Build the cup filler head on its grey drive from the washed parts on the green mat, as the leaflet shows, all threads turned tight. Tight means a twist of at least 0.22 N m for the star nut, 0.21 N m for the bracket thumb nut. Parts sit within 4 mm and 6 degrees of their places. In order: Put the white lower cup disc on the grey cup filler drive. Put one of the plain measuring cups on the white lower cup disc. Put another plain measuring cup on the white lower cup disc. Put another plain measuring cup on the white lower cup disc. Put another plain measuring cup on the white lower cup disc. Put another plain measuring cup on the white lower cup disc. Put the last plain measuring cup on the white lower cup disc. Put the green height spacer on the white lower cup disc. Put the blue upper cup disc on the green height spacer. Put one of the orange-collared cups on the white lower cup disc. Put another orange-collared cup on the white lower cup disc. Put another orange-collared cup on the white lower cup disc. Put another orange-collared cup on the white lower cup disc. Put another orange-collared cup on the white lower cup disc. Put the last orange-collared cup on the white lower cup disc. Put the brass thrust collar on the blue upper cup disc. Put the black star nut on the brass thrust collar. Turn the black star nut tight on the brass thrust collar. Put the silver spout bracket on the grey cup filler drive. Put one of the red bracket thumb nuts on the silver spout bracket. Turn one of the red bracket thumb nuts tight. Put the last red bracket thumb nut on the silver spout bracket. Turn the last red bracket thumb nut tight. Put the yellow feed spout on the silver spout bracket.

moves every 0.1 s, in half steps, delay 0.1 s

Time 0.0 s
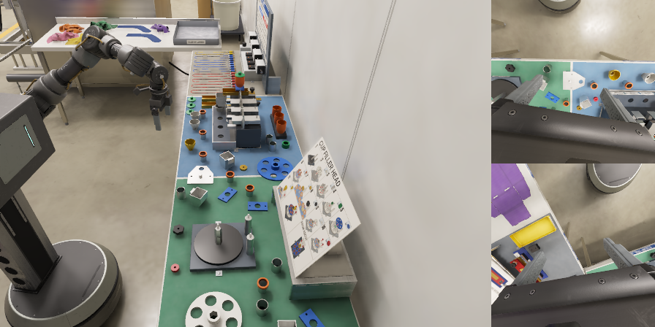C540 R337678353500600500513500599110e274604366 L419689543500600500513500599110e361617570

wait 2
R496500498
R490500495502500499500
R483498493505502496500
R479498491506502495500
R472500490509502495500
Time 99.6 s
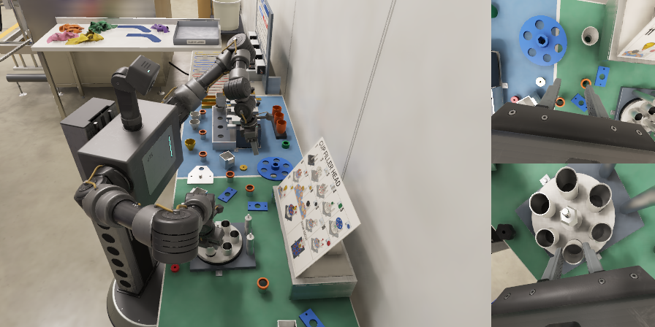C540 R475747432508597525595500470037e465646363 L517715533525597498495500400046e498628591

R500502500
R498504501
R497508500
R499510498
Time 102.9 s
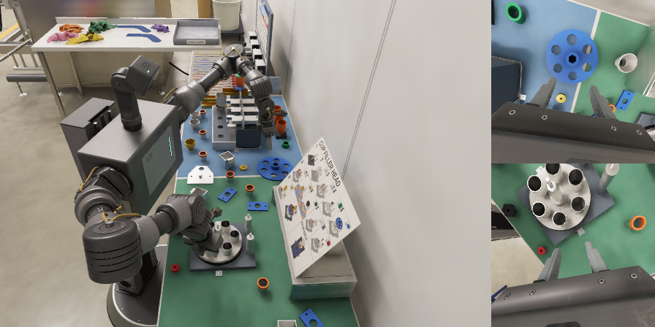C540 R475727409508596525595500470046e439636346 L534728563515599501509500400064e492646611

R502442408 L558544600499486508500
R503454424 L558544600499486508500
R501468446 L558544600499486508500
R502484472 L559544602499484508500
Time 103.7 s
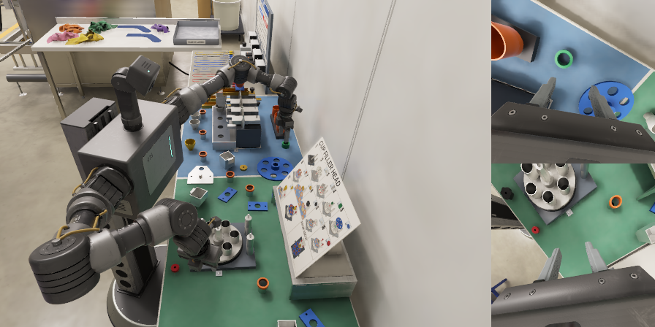C540 R476715390508597525595500470046e419637337 L557747603502600500530500405064e496659612

L524542537500494503500e527542479
L512526514
hold
hold
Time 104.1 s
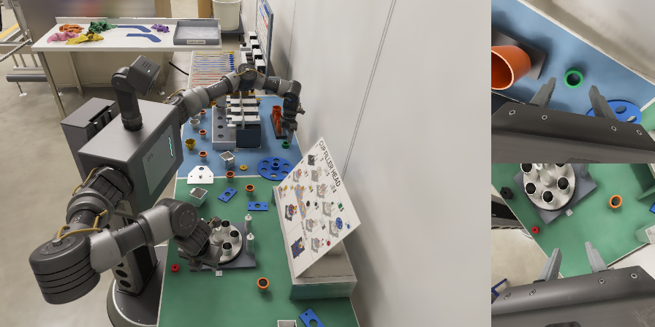C540 R476715390508597525595500470046e419637337 L561754610499600500533500406064e502666607

hold
hold
L501500502
L501504502
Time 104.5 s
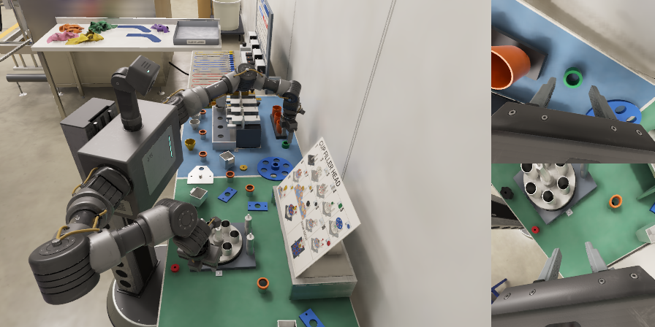C540 R476715390508597525595500470046e419637337 L561754610500600500533500406064e502666607

L500520500
L500540500
L501552502
L503548500e506534500
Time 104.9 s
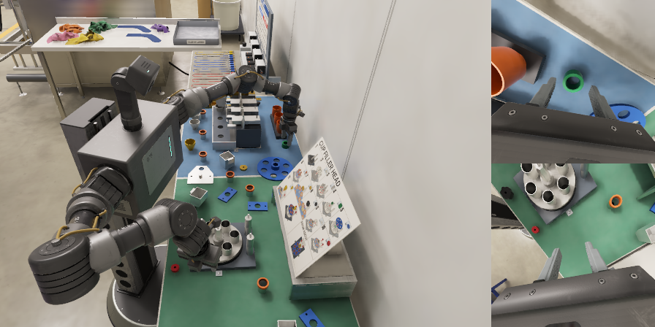C540 R476715390508597525595500470046e419637337 L561761610500600500533500406064e504670606

L501530502
hold
hold
L499498498500500500460
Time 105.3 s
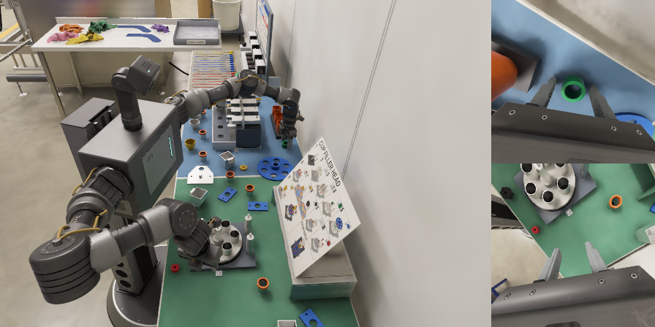C540 R476715390508597525595500470046e419637337 L561765611500600500533500406064e504673606

L500500500500500500460
L500500500500500500460
L500500500500500500460
L500500500500500500490
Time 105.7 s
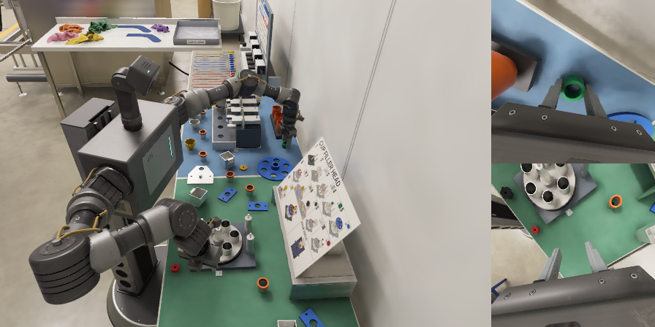C540 R476715390508597525595500470046e419637337 L561765611500600500533500406041e504673606

L500500500500500500490
L500500500500500500490
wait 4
L497472497
L494444490
L484418466500502500500
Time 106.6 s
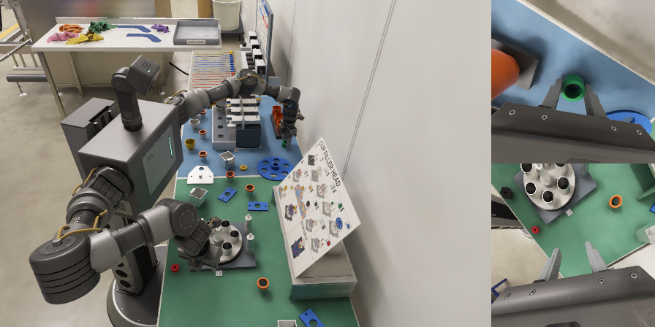C540 R476715390508597525595500470046e419637337 L561759610500600500533500406041e503670607

L472410440500504500500
L456426413500504500500
L449452396500504500500e479468516
L444474387500506503500e490470504
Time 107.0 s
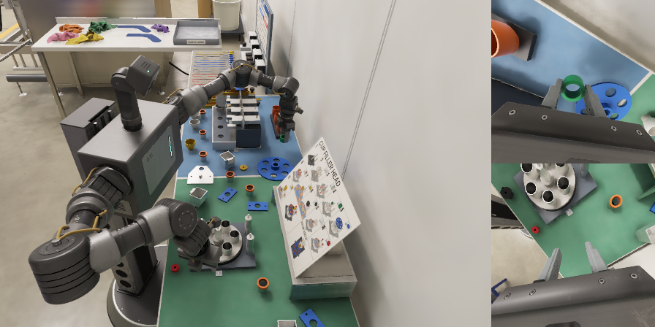C540 R476715390508597525595500470046e419637337 L555746597501600500531500405041e498664611

L442482381498506501500e500476494
L441484377498506501500e508468482
L439484378498506501500e516466473
L439484381e524470463
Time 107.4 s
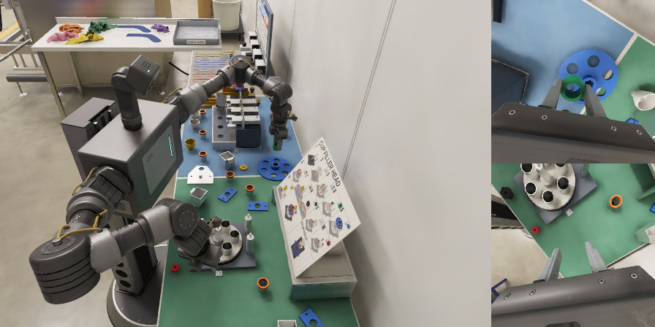C540 R476715390508597525595500470046e419637337 L543742573501600501527500404041e497658611

L440484380498504501500e532476454
L442484378498506501500e537474444
L440484380500506503500e541476435
L439484378500506503500e544472422
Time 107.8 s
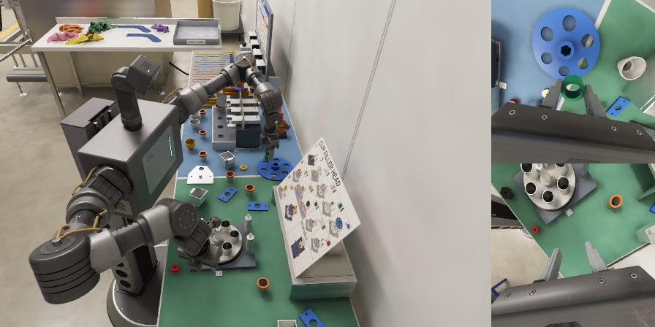C540 R476715390508597525595500470046e419637337 L530738547501600501524500403041e505651598

L439484378498506501500e542468414
L439484378498506501500
L439484378498506501500
L440486380500506503500
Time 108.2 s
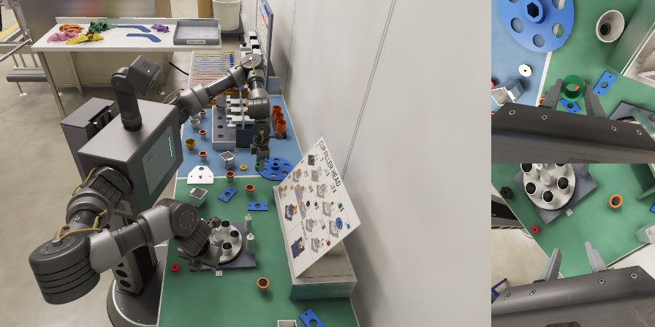C540 R476715390508597525595500470046e419637337 L519735522501600500520500402041e513645579

L440486380e527474379
L440484380498506501500e517472374
L442484381e507474374
L440484380498506501500
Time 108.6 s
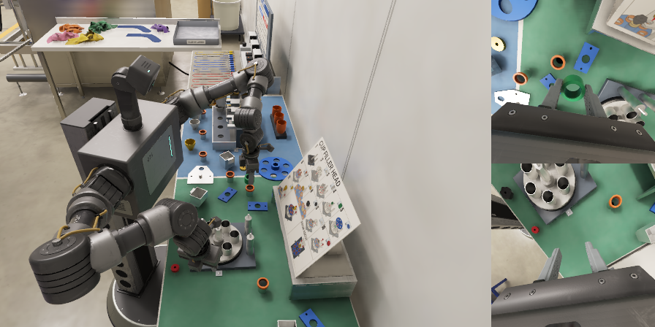C540 R476715390508597525595500470046e419637337 L507731498501600500516500401041e517639554

L442484381498506501500
L443482383500506500500
L442484381500506500500
L440484382e465484377
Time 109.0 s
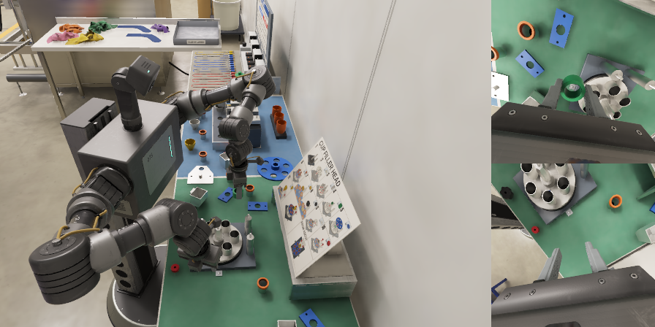C540 R476715390508597525595500470046e419637337 L495728474500600501512501401041e514637527

L443484385498504501500e457486386
L444488387497506500500
L449498399
L462512422500504500500
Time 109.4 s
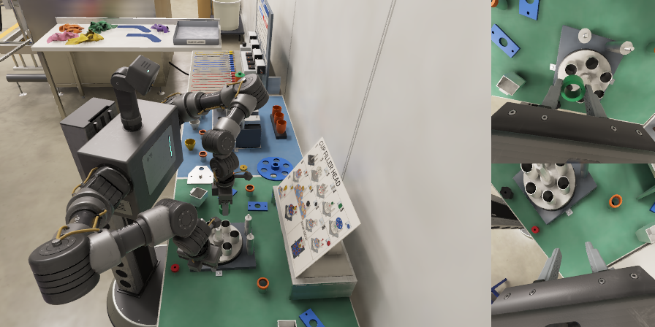C540 R476715390508597525595500470046e419637337 L484726451500600500509500400041e505635505

L475520450
L490518477
L498508494497500500500
hold
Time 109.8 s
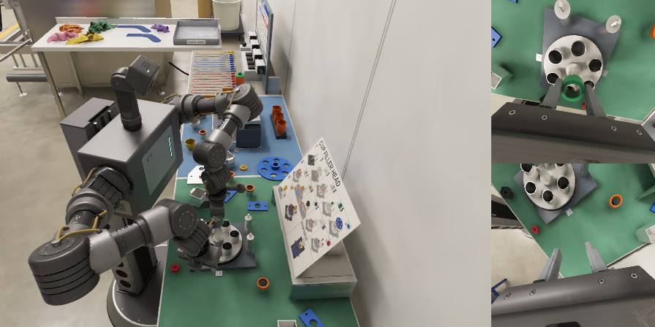C540 R476715389508597525595500470046e419637337 L481729444500600501508501400041e502638498

hold
hold
hold
L502502499
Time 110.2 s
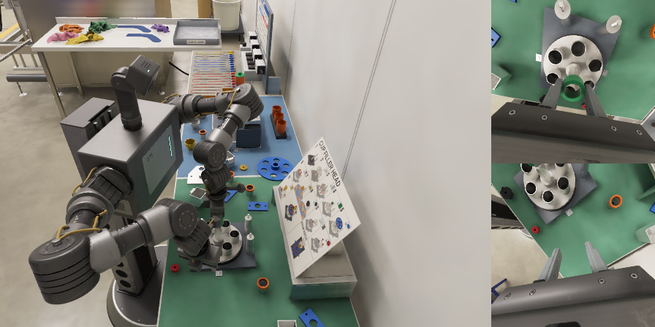C540 R476715390508597525595500470046e419637337 L481729444500600500508500400041e503638498

L502506499
L500510500
L500512500
L498512501
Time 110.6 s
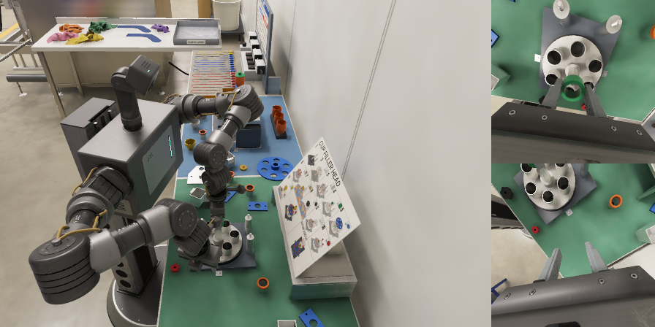C540 R476715390508597525595500470046e419637337 L481731444500600500508500400041e503639497

L498512501
L501512502
L501512502
L500510500
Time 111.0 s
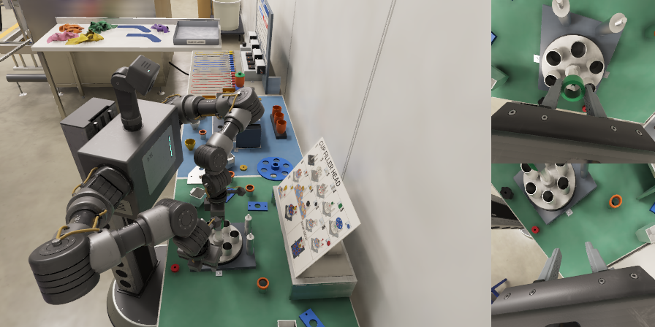C540 R476715390508597525595500470046e419637337 L481733444500600500508500400041e504640497

L500512500
L500512500
L498512501
L498512501
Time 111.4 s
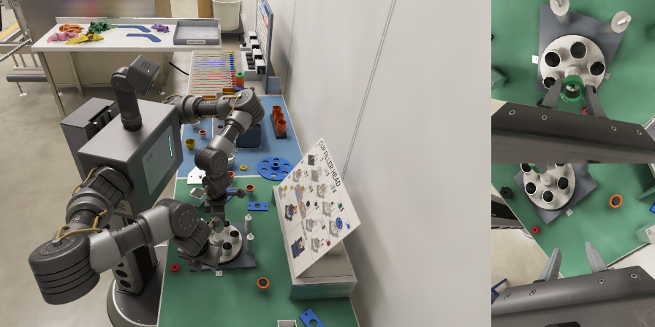C540 R476715390508597525595500470046e419637337 L481736444500600500508500400041e504643496

L500512500
L500512500
L500512500
L500512500
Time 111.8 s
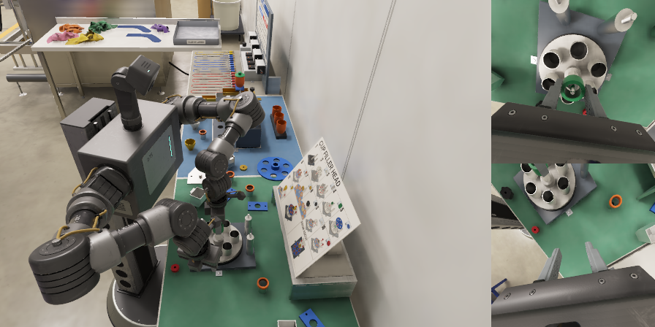C540 R476715390508597525595500470046e419637337 L481738444500600500508500400041e504644496

L500510500
L500510500
hold
hold
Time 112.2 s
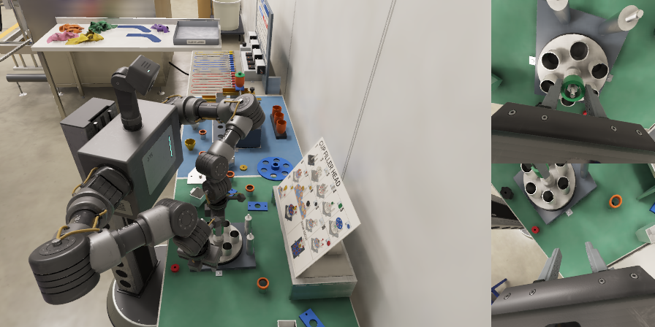C540 R476715390508597525595500470046e419637337 L481740444500600500508500400041e505646495

hold
L500516500
L500532500
L500540500
L500536500
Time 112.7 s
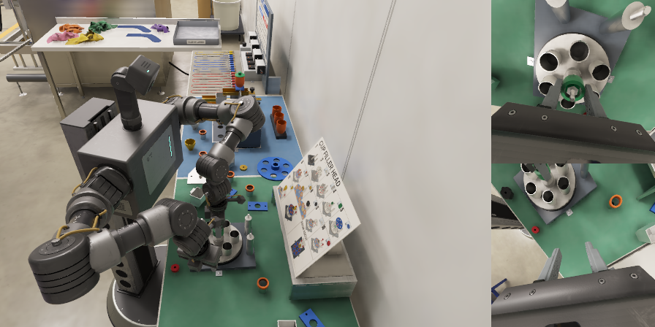C540 R476715390508597525595500470046e419637337 L481745444500600500508500400041e505650494

L500526500e499512493
L500516500
L500506500
hold
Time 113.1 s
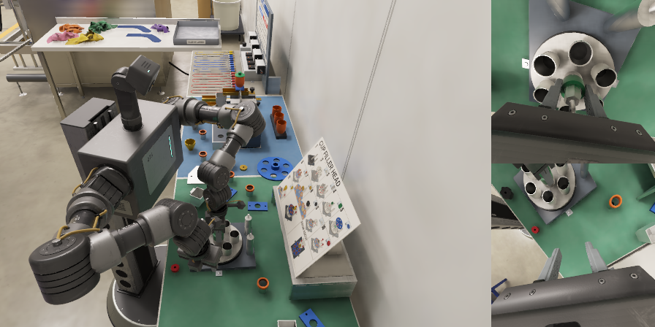C540 R476715390508597525595500470046e419637337 L481749444500600500508500400041e505652493

hold
L501500502500500500510
L500500500500500500509
hold
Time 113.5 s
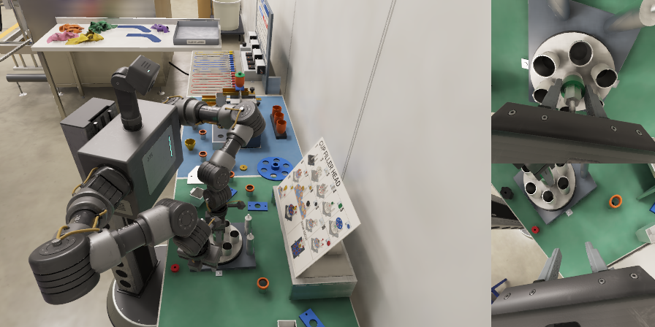C540 R476715390508597525595500470046e419637337 L481750444500600500508500400049e506652493

hold
hold
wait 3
L500474503
L500444503500500500514
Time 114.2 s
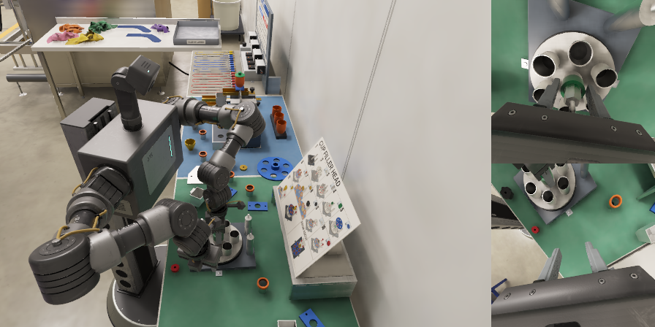C540 R476715390508597525595500470046e419637337 L481749444500600500508500400050e505652493

L504408507
L509392519500500497500
L528404550502500493500
L545438583502500490500
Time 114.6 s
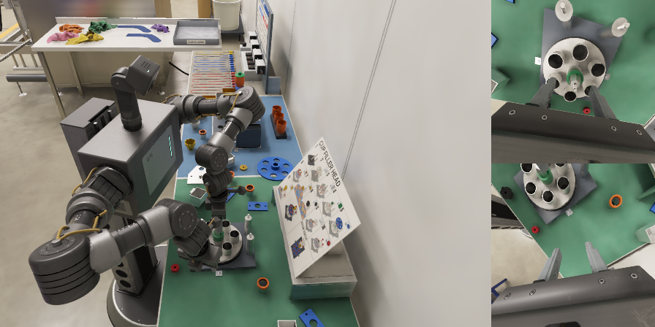C540 R476715390508597525595500470046e419637337 L483729449503600500508500400064e505637502

L558476606502500487500e528464593
L563506615501500486500e530482593
L563520615501500486500
L561524613502500487500
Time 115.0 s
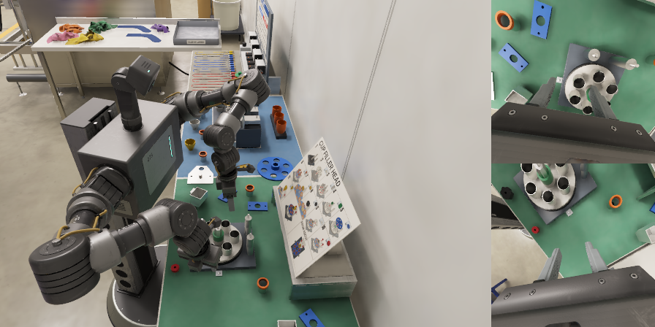C540 R476715390508597525595500470046e419637337 L495728471512599500508499400064e511633521

L561524613504500486500
L563524615503500485500e512490590
L563522615503500485500e505486591
L560522615501500486500e507502600
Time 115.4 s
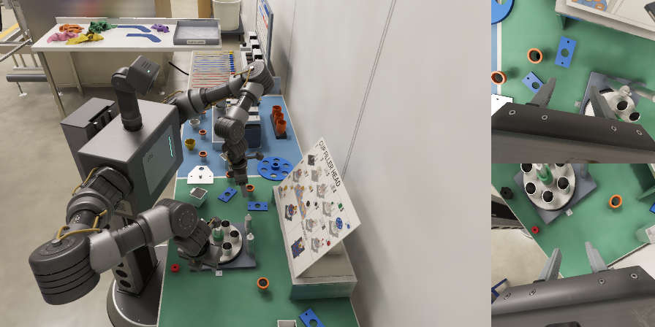C540 R476715390508597525595500470046e419637337 L508733494522598502508500400064e514632539

L560522615501500486500
L563524615503500485500
L564524617503500485500
L561524616503500485500e491540627
